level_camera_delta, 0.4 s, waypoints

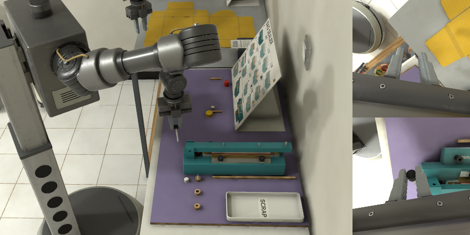R -59 1020 1147, -1 100 7, 99 0 14, 16. L -216 987 1781, 0 100 0, 82 0 57, 28. Base. Camera 1973, -4 65 76, 100 6 0

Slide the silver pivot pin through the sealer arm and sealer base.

R544533520439519495484 L500501501499499500500 B500500500
